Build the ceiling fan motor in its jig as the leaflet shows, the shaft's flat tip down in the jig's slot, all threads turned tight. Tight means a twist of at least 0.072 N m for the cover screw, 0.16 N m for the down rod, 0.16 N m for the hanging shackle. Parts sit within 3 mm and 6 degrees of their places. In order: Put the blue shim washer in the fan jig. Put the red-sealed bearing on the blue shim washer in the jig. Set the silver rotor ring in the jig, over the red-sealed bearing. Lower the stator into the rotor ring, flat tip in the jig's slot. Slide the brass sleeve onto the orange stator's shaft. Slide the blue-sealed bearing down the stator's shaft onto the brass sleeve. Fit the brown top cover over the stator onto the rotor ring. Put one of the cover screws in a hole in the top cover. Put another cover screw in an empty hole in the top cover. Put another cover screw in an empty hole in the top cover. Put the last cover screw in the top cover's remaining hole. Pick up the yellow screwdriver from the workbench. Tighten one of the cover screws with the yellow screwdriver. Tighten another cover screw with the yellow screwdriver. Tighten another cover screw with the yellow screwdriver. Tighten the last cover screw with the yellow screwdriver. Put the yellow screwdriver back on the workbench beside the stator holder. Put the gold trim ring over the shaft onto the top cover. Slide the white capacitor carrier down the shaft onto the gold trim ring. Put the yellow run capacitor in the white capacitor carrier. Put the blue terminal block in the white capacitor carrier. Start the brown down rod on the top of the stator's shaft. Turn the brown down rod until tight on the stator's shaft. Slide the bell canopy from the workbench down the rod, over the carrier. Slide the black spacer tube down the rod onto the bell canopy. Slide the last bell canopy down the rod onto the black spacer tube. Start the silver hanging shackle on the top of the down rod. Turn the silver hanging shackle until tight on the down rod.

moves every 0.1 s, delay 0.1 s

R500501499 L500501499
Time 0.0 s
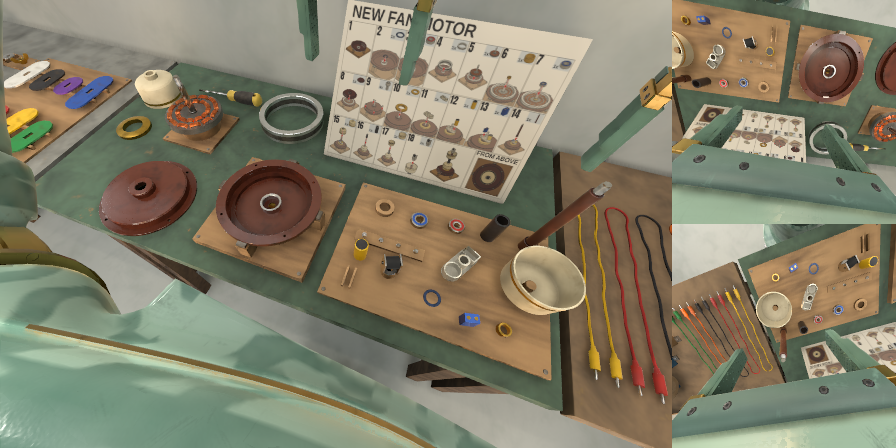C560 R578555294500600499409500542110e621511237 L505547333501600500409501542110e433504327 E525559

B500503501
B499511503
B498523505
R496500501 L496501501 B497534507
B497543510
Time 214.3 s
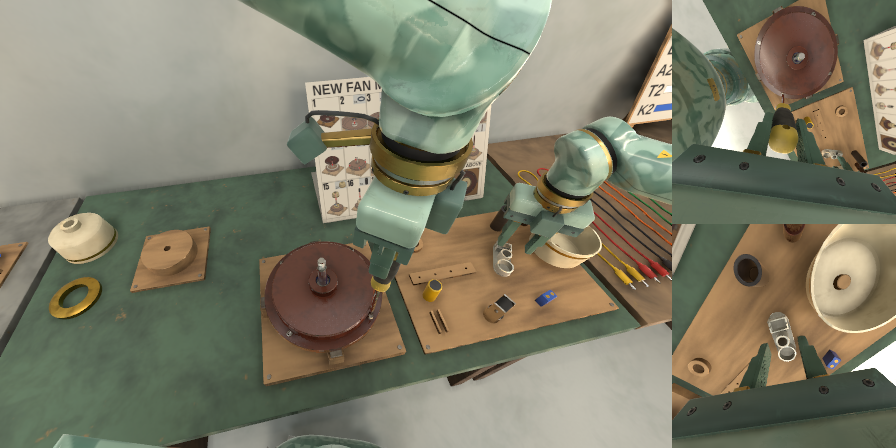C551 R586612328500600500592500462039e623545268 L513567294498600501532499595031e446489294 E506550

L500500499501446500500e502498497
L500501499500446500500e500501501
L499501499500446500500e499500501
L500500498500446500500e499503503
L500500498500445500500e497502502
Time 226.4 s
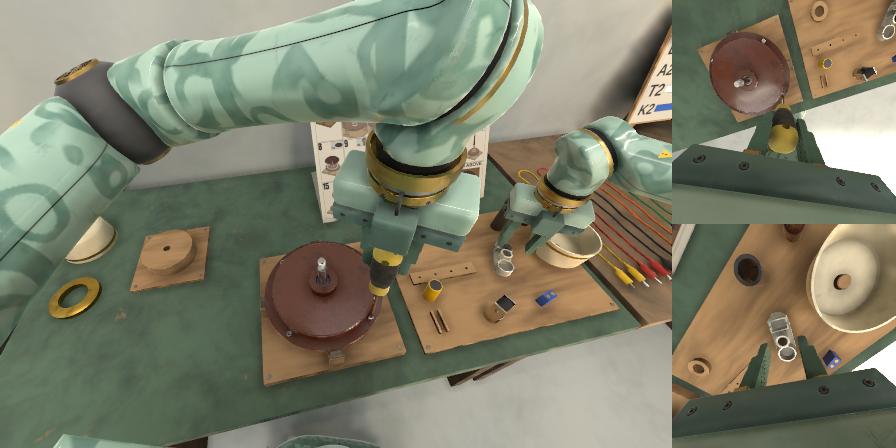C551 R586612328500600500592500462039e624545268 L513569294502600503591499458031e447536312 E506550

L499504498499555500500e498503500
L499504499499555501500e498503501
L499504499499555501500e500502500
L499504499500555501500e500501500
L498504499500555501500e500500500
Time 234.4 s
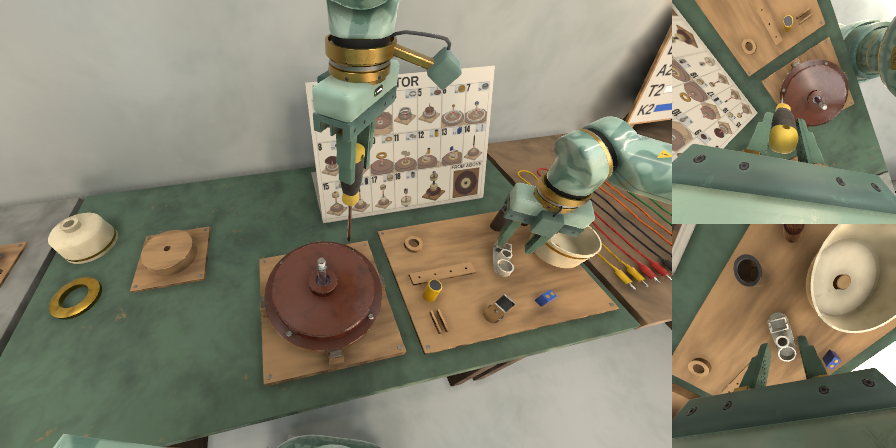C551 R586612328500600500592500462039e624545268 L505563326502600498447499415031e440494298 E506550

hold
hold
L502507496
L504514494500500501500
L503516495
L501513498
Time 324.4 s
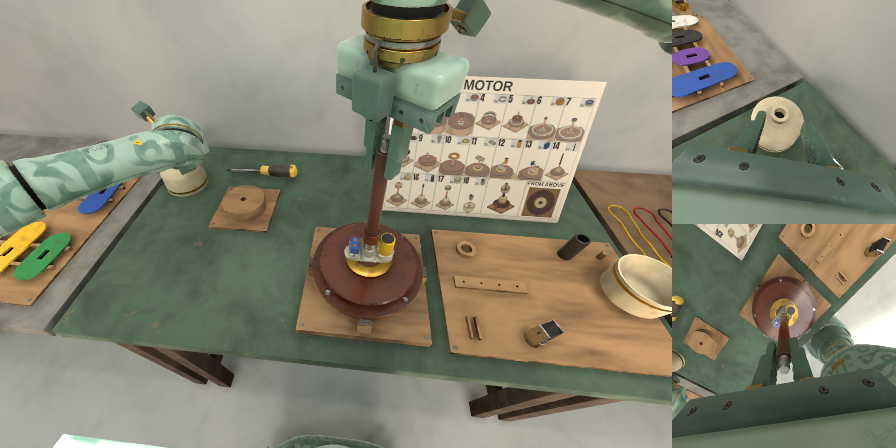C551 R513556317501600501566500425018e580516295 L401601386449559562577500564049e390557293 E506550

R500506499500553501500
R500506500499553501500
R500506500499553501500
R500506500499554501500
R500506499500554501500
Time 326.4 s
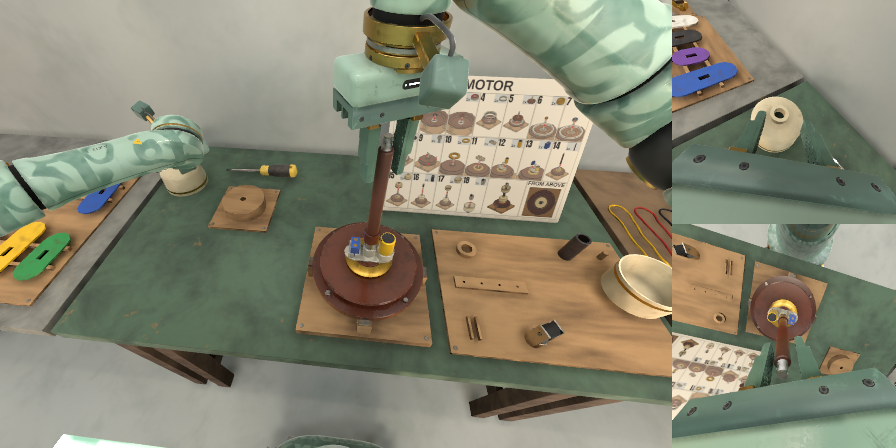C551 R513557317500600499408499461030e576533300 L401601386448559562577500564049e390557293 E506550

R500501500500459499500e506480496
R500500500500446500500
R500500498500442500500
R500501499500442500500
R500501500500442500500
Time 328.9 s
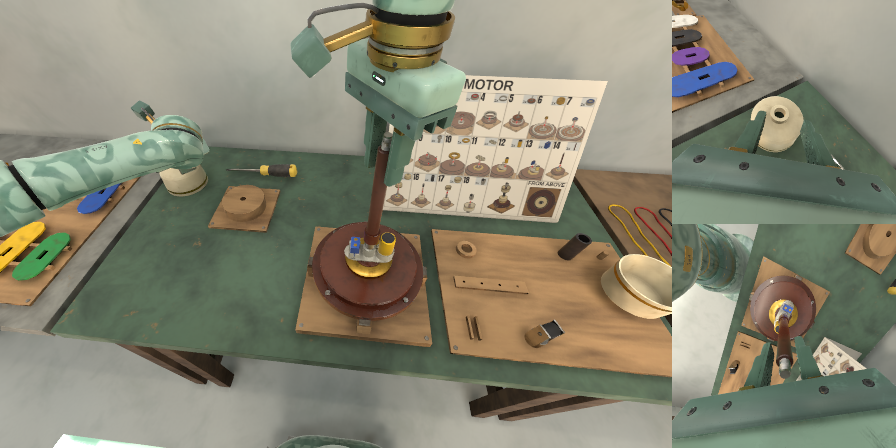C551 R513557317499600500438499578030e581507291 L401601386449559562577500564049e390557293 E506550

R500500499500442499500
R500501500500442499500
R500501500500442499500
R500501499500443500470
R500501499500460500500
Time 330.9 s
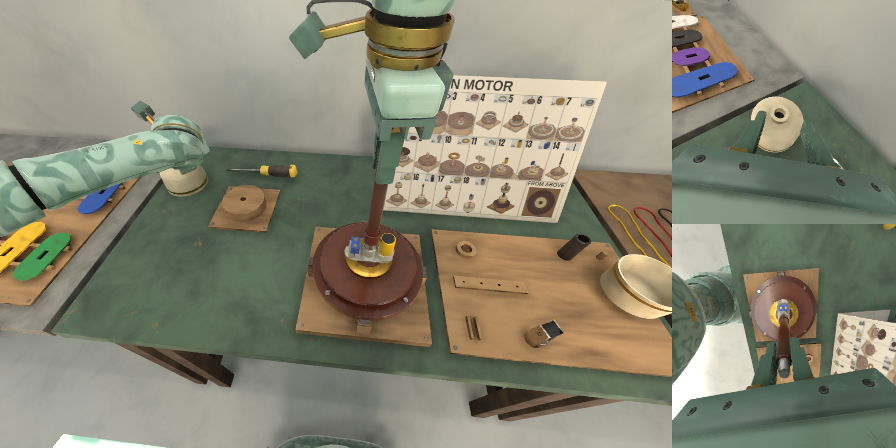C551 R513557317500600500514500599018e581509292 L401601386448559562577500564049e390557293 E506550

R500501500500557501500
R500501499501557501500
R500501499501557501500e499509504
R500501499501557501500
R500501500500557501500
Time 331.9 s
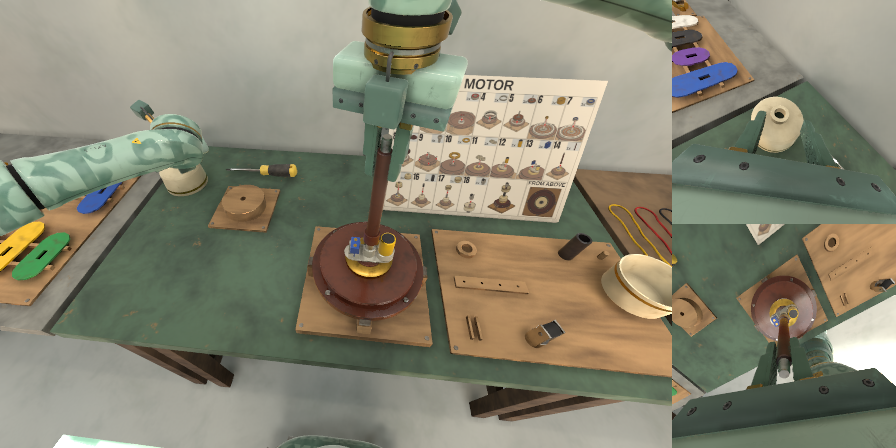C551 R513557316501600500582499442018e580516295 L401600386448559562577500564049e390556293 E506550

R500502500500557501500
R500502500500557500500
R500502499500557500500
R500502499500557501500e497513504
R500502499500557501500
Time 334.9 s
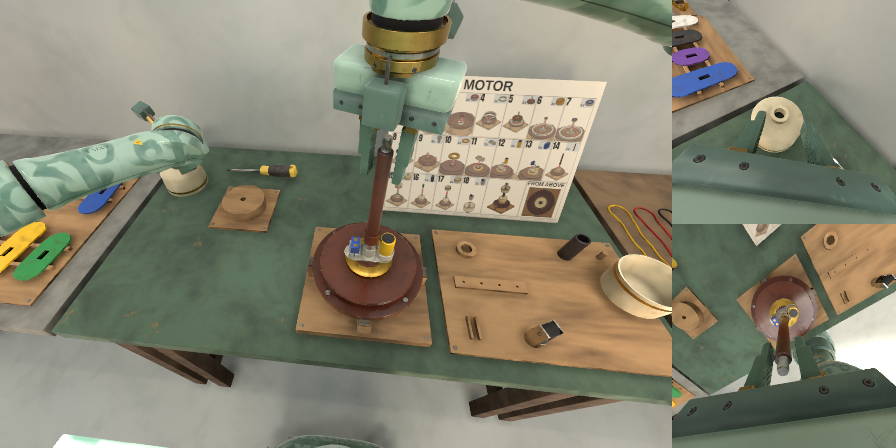C551 R513558317500600501594500466030e581516295 L401601386448559562577500564049e390557293 E506550

R500501500500441499500
R500500499500442500500
R500500499500442500500
R501501500500442500500
R500501500500442500500
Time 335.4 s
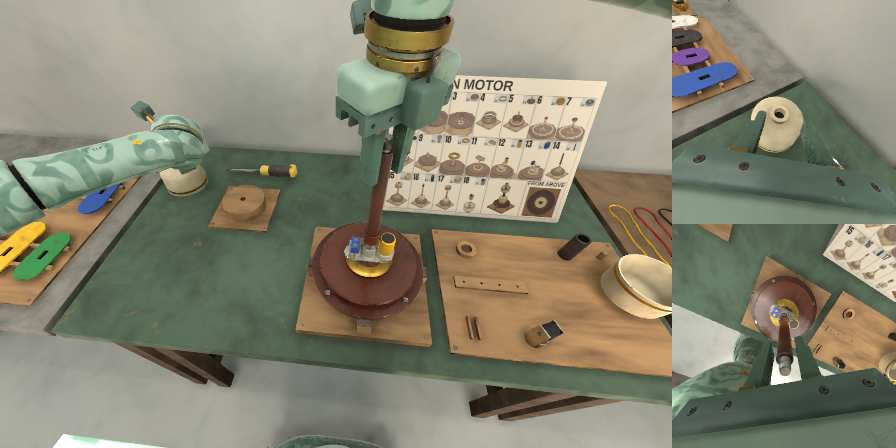C551 R513557317500600501569500573030e581511293 L401601386448559562577500564049e390557293 E506550

R500501499500442500500
R500500499501442500500
R500501500501442499500
R500501500500442499500
R500501500500441499500
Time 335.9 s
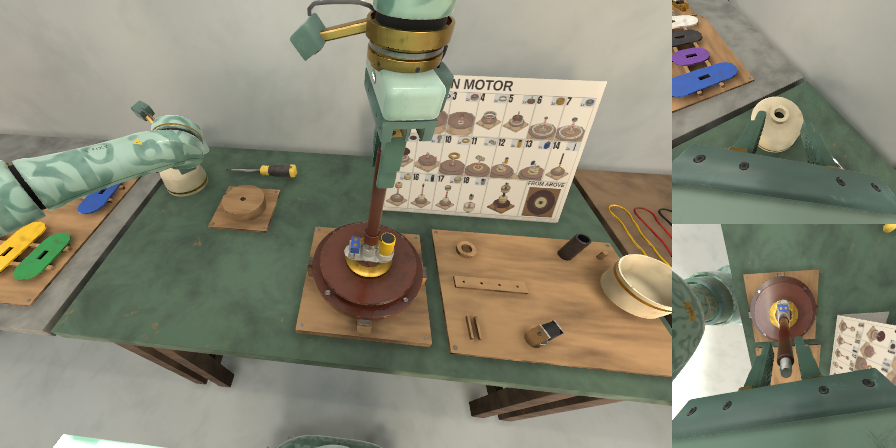C551 R513558317499600501482499598030e582508291 L401601386448559562577500564049e390557293 E506550

R500500499500441500500e500498499
R500500499500442500500
R500501499500442499500
R500501500500442499500
R500501499500442499500
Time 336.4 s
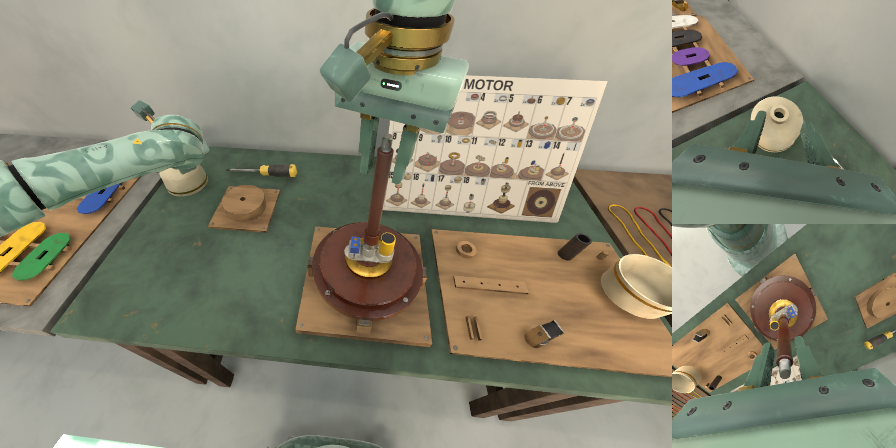C551 R513557317499600499406500533030e581506291 L401601386448559562577500564049e390557293 E506550

R500501499500442500500
R500501499500443500470
R500500500500461499500
R500500499500483499500
hold
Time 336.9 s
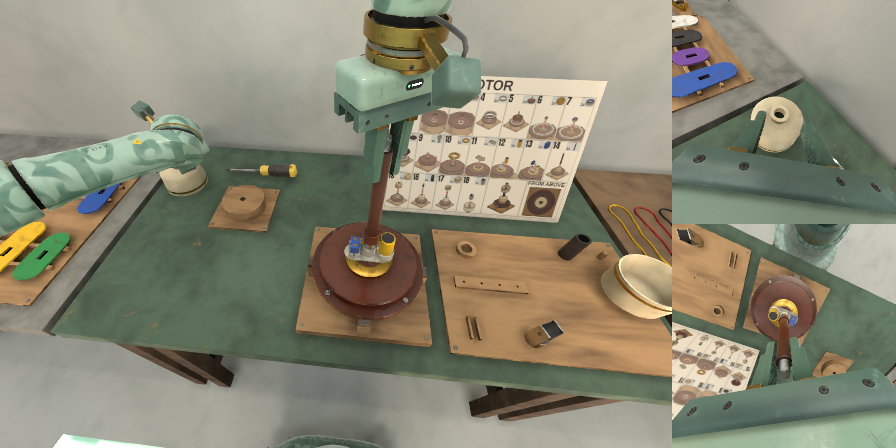C551 R513557317500600499414499449018e580504290 L401601386448559562577500564049e390557293 E506550

R500500499500501500500
R500500499500519500500
R500500499500541500500
R500500499500555501500
R500500499500558501500
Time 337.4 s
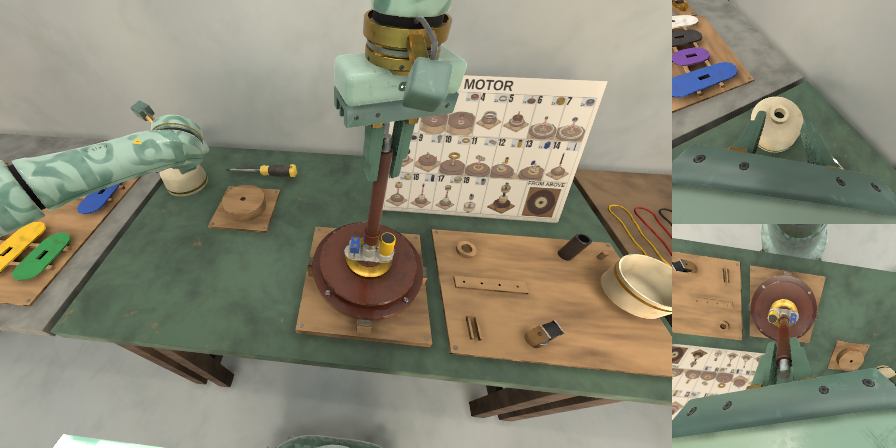C551 R513558317500600499400500495018e580504290 L401601386448559562577500564049e390557293 E506550

R500500499500558501500
R500500499500558501500
R500500499500558501500e502507503
R500501499500558501500
R500501500500559501500
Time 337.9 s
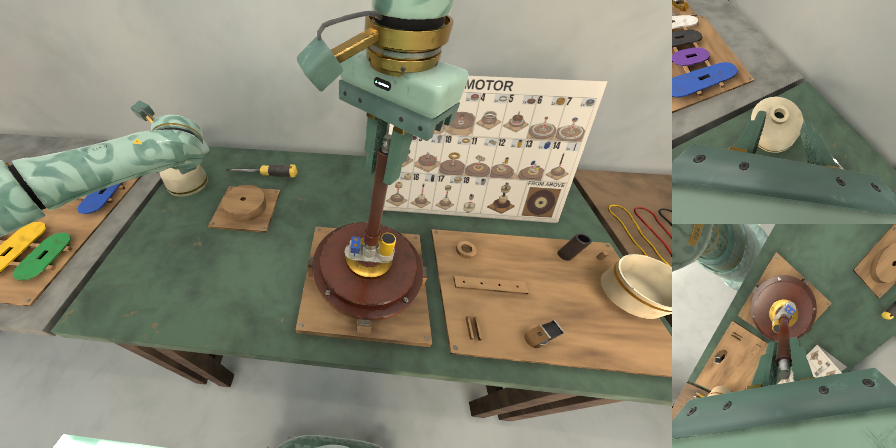C551 R513558317500600500437500577018e581507291 L401601386448559562577500564049e390557293 E506550

R500501499500559501500
R500501499501558501500
R500501499501558501500
R500501499501558501500
R500501500501558501500
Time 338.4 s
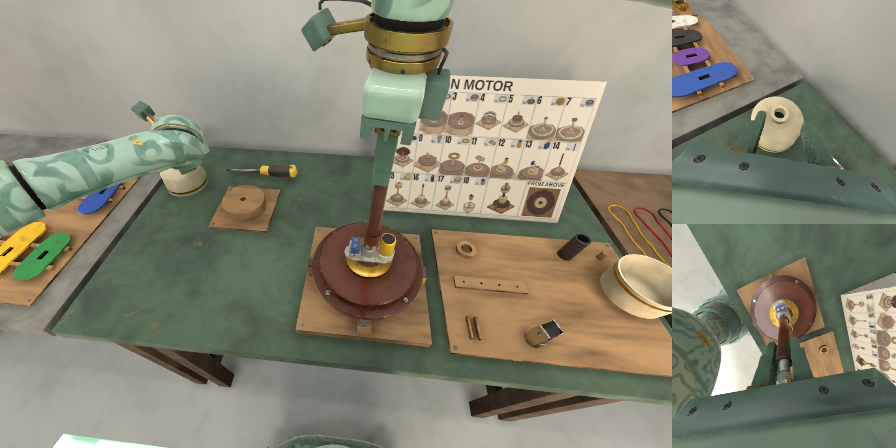C551 R513558317500600500536500593018e581509292 L401601386448559562577500564049e390557293 E506550

R500501500501558501500
R500501500501559501500
R500501499501558501500e499509504
R500501499501558501500
R500501500501558500500
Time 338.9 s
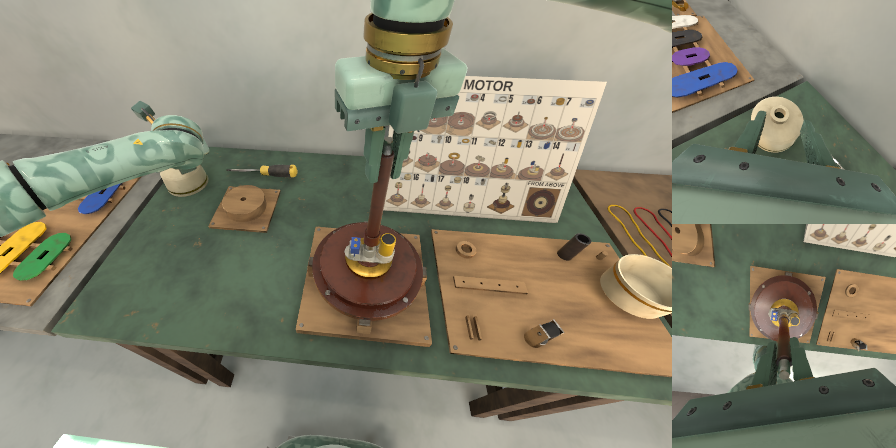C551 R513558316500600501599500516018e581513294 L401601386448559562577500564049e390557293 E506550

R500501500500558500500
R500501499500559500500
R500501499501559500500
R500501499501558500500
R500501499500558500500e497511504
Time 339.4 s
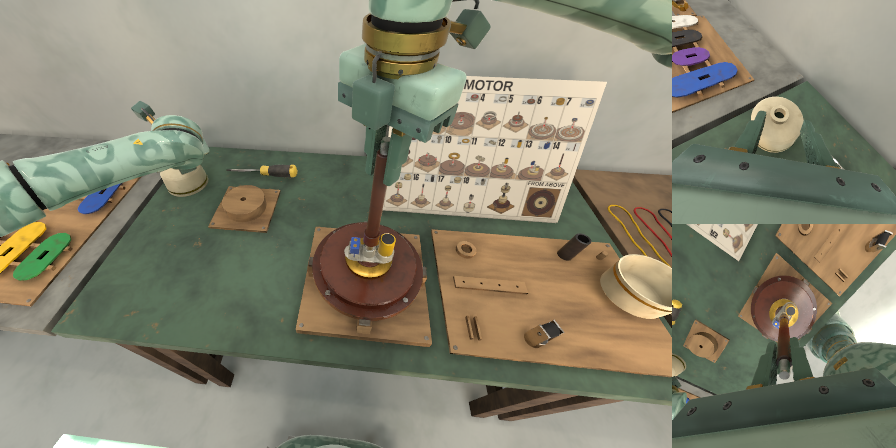C551 R513558317501600500563500422018e580517295 L401601386448559562577500564049e390557293 E506550

R500501500500558500500
R500501500500558501500
R500501499500558501500
R500501499500558501500
R499501499500558501500
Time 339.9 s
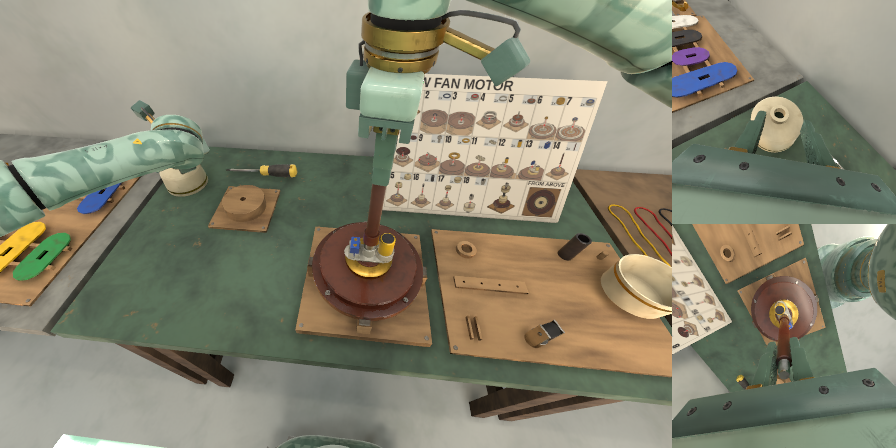C551 R513558317501600499455500411018e579524297 L401601386448559562577500564049e390557293 E506550

R499501499500557501500e495516504
R500501499500540501500
hold
R500501500500503501500
hold
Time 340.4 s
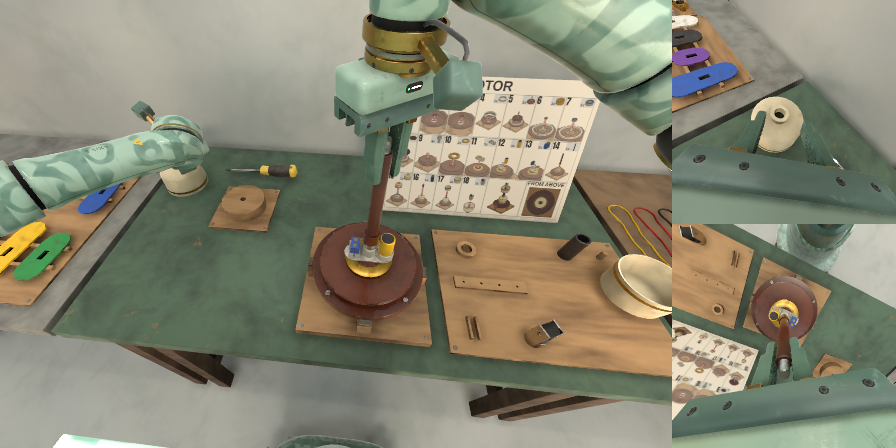C551 R513558317501600499414500449018e578529299 L401601386448559562577500564049e390557293 E506550

R499501499500500501512
hold
hold
hold
R500501500500498500500
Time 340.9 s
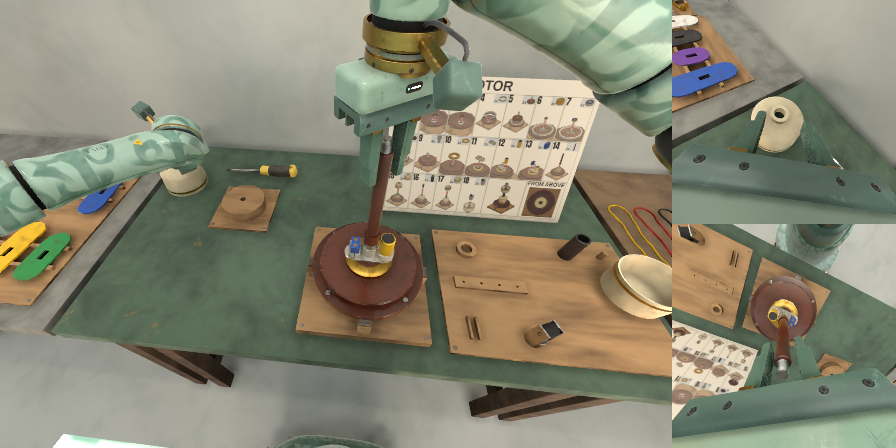C551 R513558317500600499414499449030e578529299 L401601386448559562577500564049e390557293 E506550

R500501500500481500500
R500500499500459500500
R500500499501446500500
R500500499501442499500
R500501499500442499500
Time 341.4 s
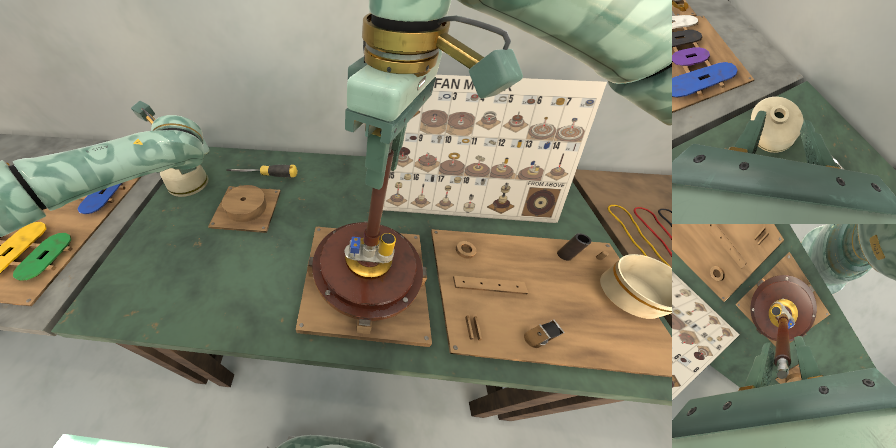C551 R513558317500600499457500410030e579526298 L401601386448559562577500564049e390557293 E506550

R500501499500442499500
R500501499500442500500e502490497
R501500499500442500500
R501500499500442500500
R500501500500442499500
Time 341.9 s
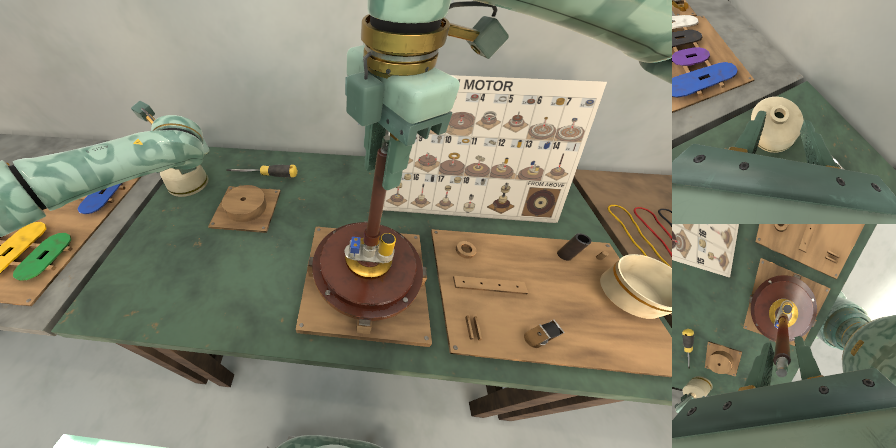C551 R513558317501600500557500418030e580520296 L401601386448559562577500564049e390557293 E506550

R500501499500442499500
R500500499500442500500
R501500500500442500500
R500501500500442500500
R500501500501442500500e502496498
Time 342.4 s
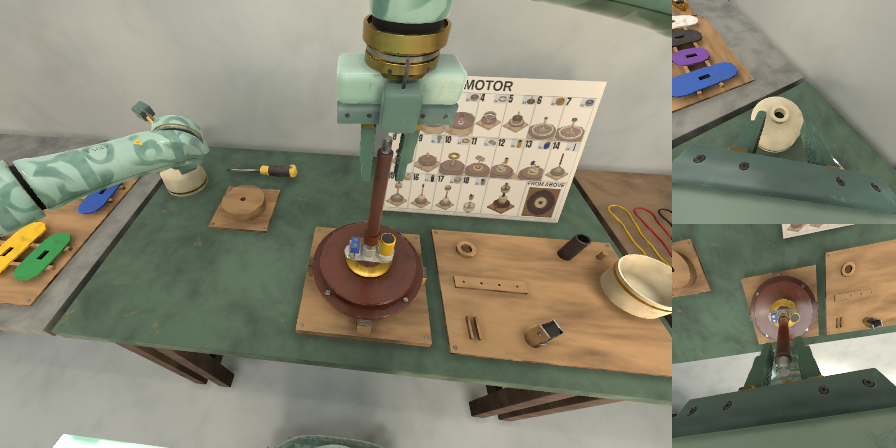C551 R513558317501600501600499508030e581514294 L401601386448559562577500564049e390557293 E506550

R500501499500442500500
R500501499500442500500
R500501499500442499500
R500500500501441499500
R500500500500442500500
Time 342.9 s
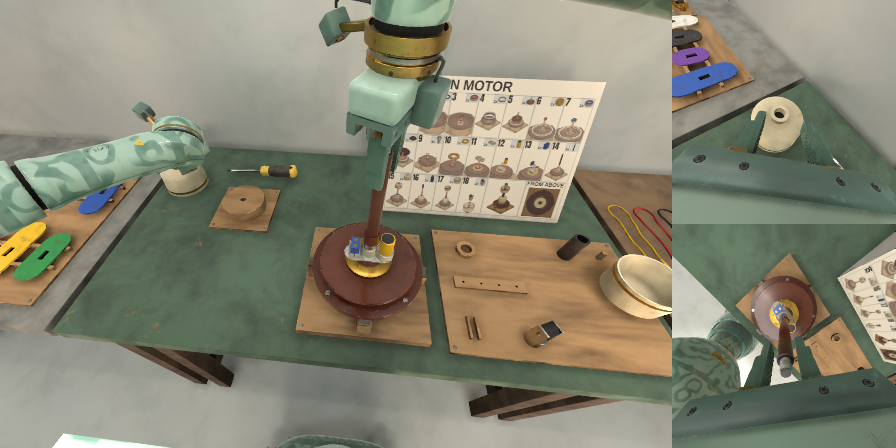C551 R513559317500600501543499590030e581511293 L401601386448559562577500564049e390557293 E506550

R501501500500442500500
R501501500500442500500
R500501499500442499500
R499500499500442499500
R499500499500442499500
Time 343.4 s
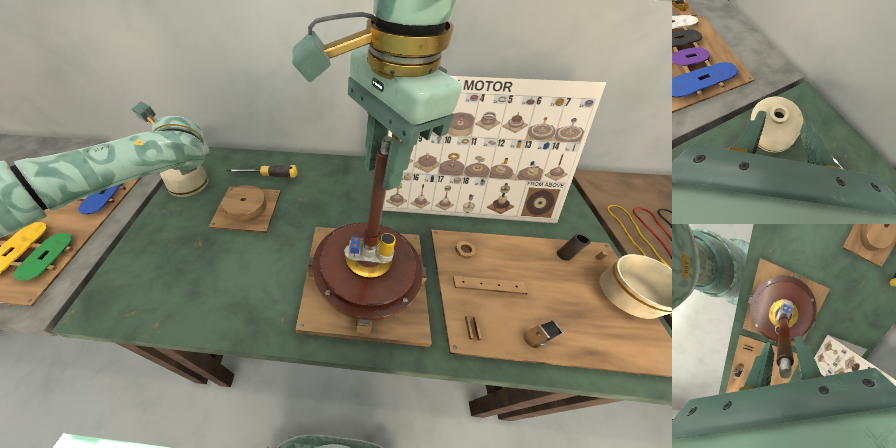C551 R513559317499600500443500582030e581508291 L401601386448559562577500564049e390557293 E506550

R500501499500442500500
R500501500500442500500
R500501500500441499500
R500501499500441499500
R500500499500443499470
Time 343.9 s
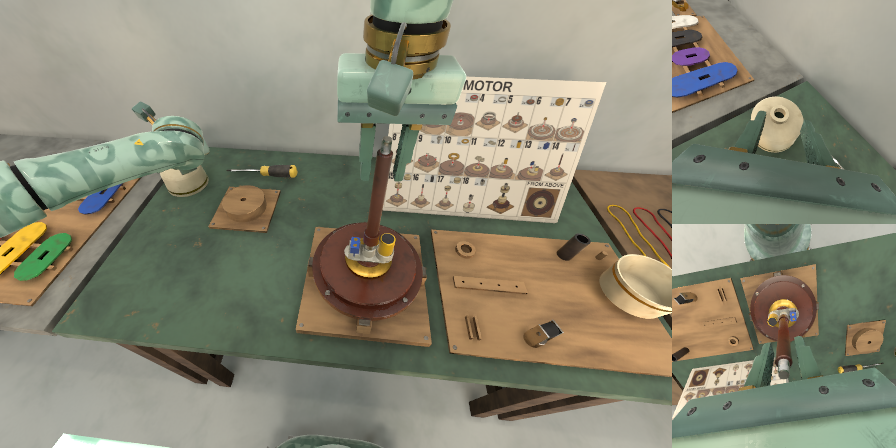C551 R513559317500600499402500481030e580504290 L401601386448559562577500564049e390557293 E506550

R500500499500461500500
R500501499500483500500
hold
R500501499500502500500
R500501500500519500500e501505502
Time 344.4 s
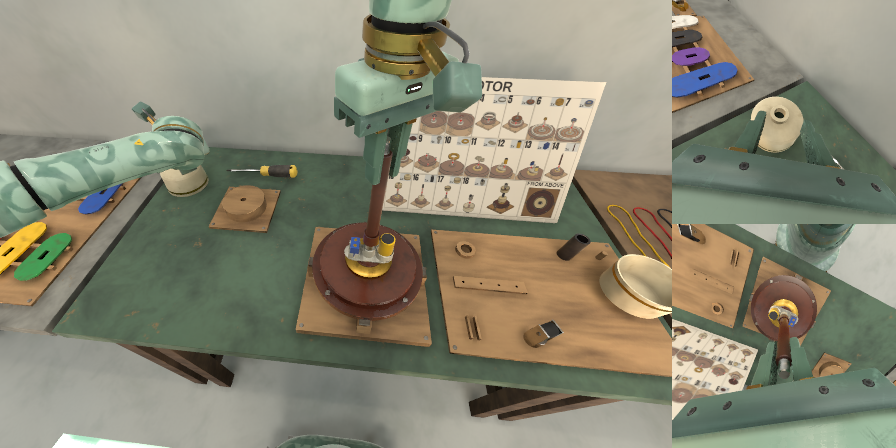C551 R513558317500600499414500449018e580504290 L401601386448559562577500564049e390557293 E506550

R500501500500541501500
R500501500500555501500
R500501499500558501500 L500500500
R500501499500558501500
R500501499500558501500
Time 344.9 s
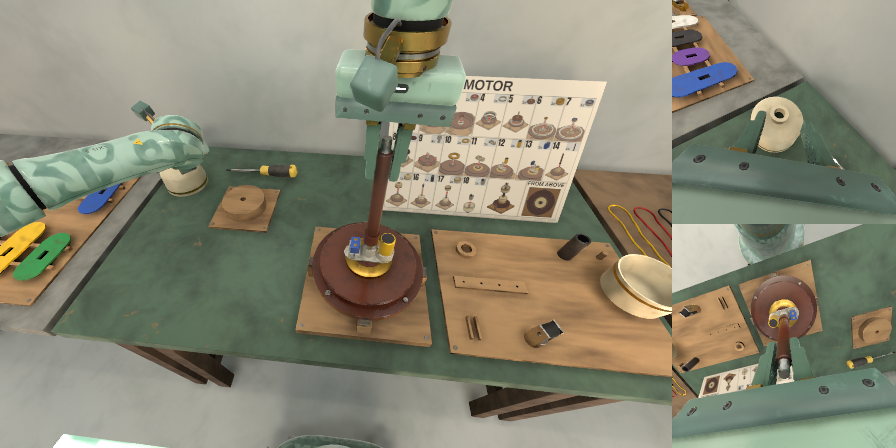C551 R513558317500600499403500525018e581506291 L401601386448559562577500564049e390557293 E506550

R500501499500559501500
R500501499500558501500
R500501499500558501500
R500501499501558501500
R500501499501559501500
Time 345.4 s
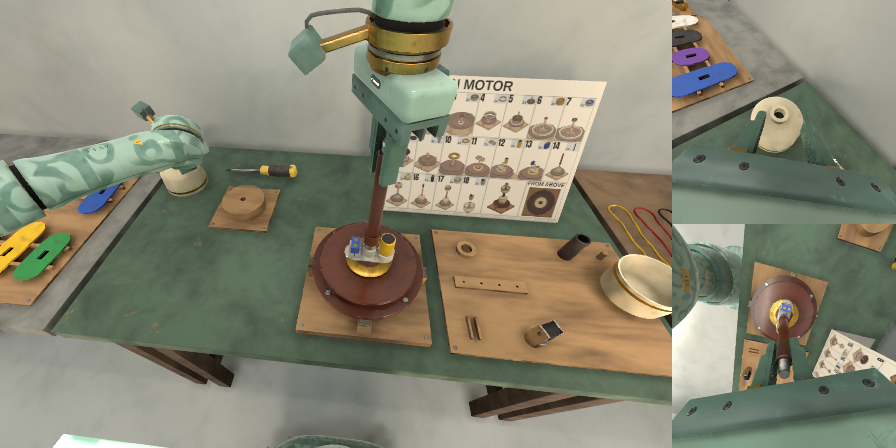C551 R513558317499600500474500596018e581508291 L401601386448559562577500564049e390557293 E506550

R500501500501559501500
R500501500500558501500
R500501500501558501500e501508503
R500501499501558501500
R500501499501558501500
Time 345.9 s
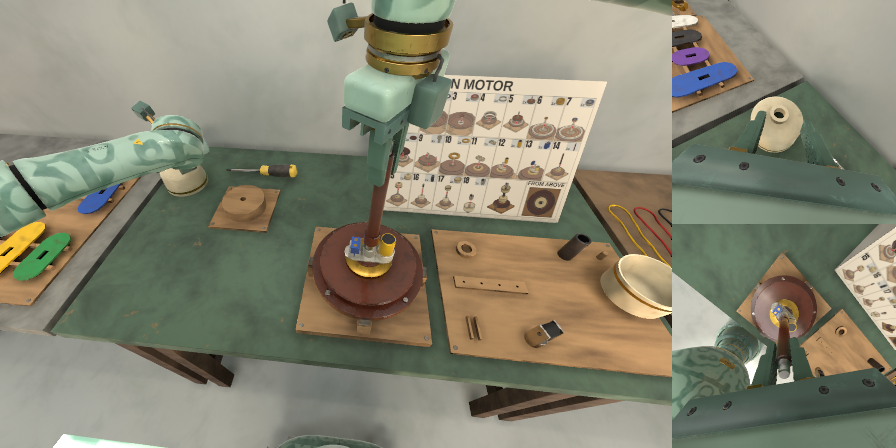C551 R513558316500600500578500563018e581511293 L401601386449559562577500564049e390557293 E506550

R500501500501558501500
R500501500501559500500
R499501500500559500500
R500501499501558500500e498510504 Le500498500
R500501499501558500500
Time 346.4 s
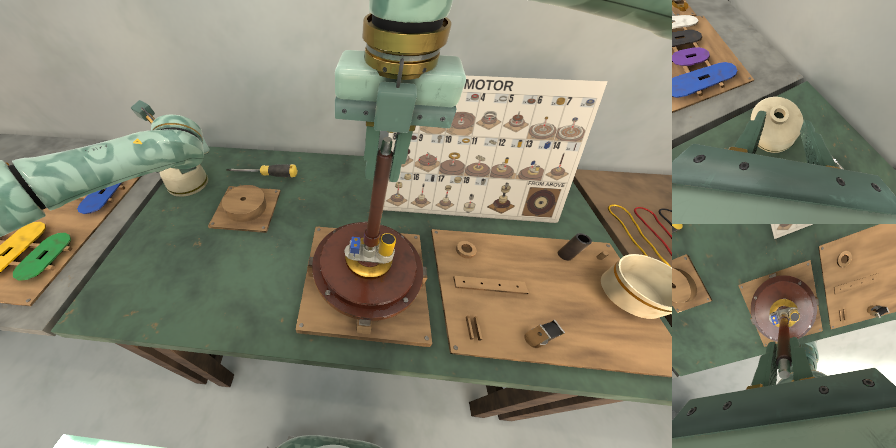C551 R513558317501600500597499474018e581514294 L401601386448559562577500564049e390557293 E506550

R500501499500558501500
R500502499500558501500
R500502499500558500500
R499502499500558501500
R500502500500558501500
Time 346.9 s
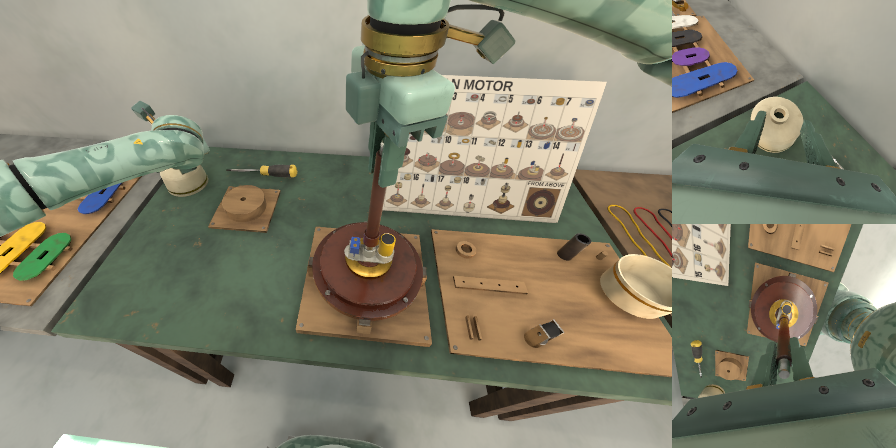C551 R513558317501600500516500401018e580521297 L401601386448559562577500564049e390556293 E506550

R500502500500559501500
R500502500500559501500
R500502499500558501500e497516504
R500502499500556501500
R499502499500539501500
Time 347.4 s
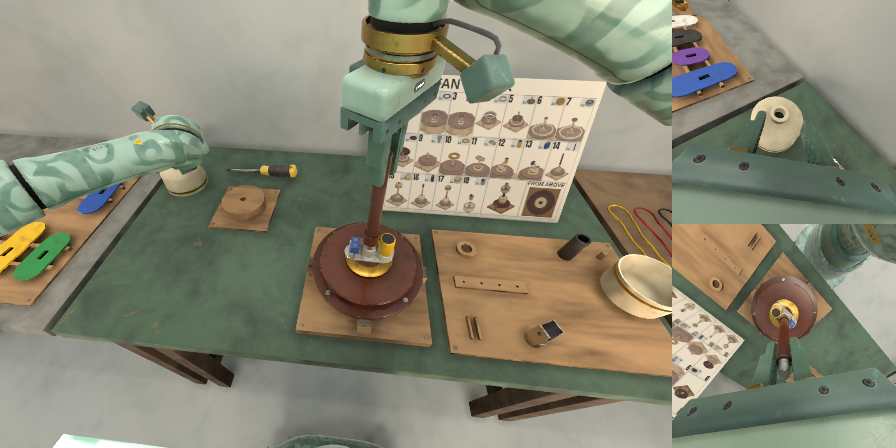C551 R513558317501600499430500429018e579526298 L401601386449559562577500564049e390556293 E506550

R499502500500518501500e497509502
hold
hold
R500502499500499501512
hold
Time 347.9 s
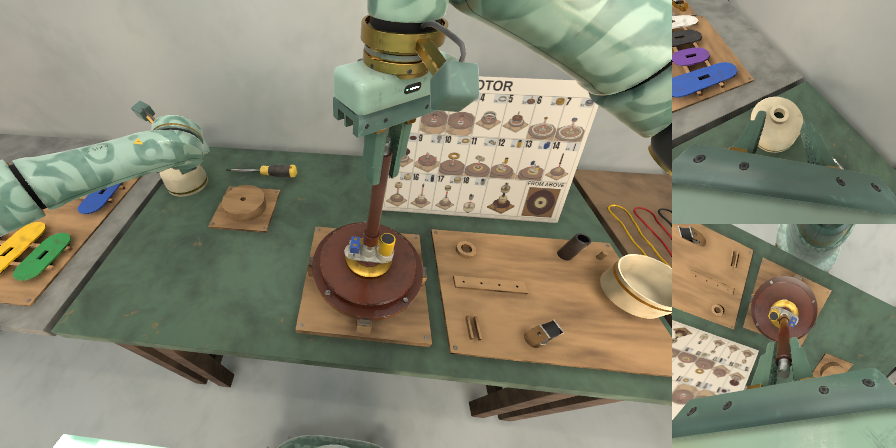C551 R513558317501600499414500449020e577530299 L401601386448559562577500564049e390556293 E506550

hold
hold
R500500500500498500500
R500500500500482500500
R500501499500461500500
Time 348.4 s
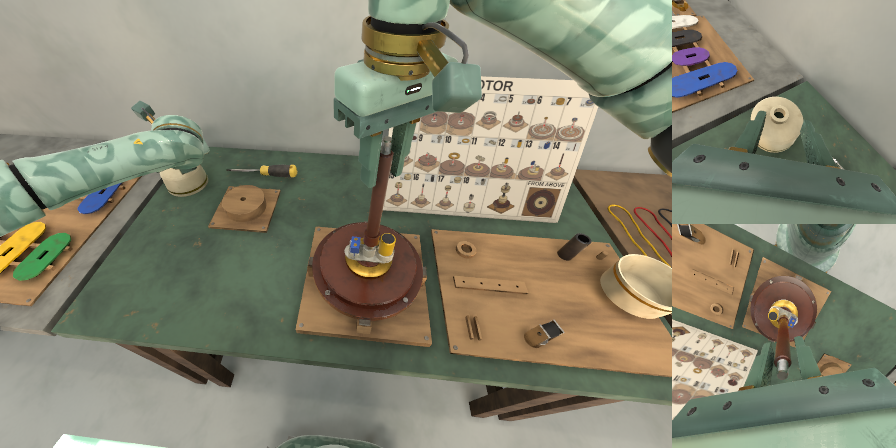C551 R513558317500600499416500446030e578530299 L401601386448559562577500564049e390556293 E506550

R500501499500448500500
R500500499500445500500
R500500499500444500500
R500501499500444500500
R501501499501445500500
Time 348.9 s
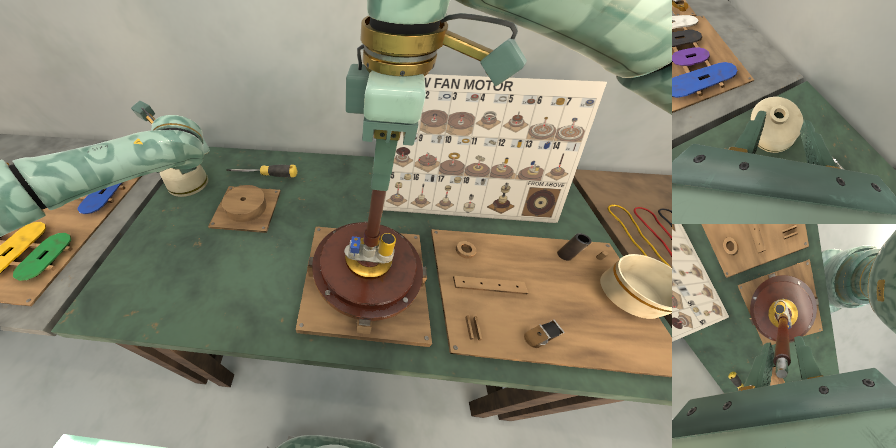C551 R513559317501600499504499400030e579522297 L401601386448559562577500564049e390556293 E506550

R501501499501445500500
R500500499500445499500
R500500500500444499500
R500501500500444500500e501491497
R501501499500445500500
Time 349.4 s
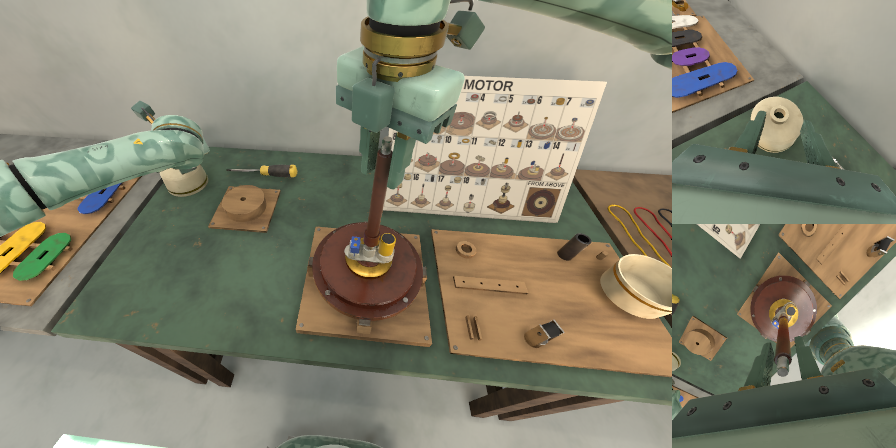C551 R513558317501600500580499441030e580517295 L401601386448559562577500564049e390556293 E506550

R501501499501445500500
R500500499501444500500
R500500500500444499500
R500500500500445499500
R500501500500445500500
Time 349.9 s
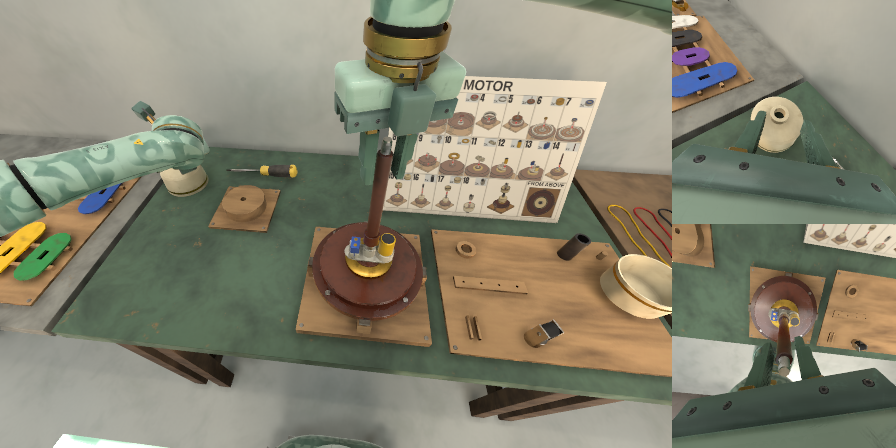C551 R513559317500600501593499536030e581513294 L401601386448559562577500564049e390557293 E506550

R500501499500445500500e501496498
R501501499500444500500
R500501499500444499500
R500500500500444500500
R500500500500445500500
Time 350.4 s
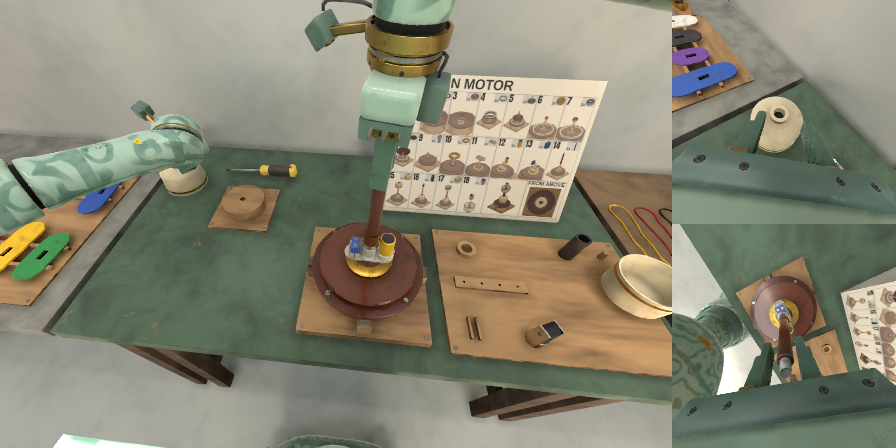C551 R513558316499600501520500598030e582510292 L401601386449559562577500564049e390556293 E506550

R500501500500445500500
R500501500500445499500
R500501499500444499500
R500500499500444500500
R500501499500444500500
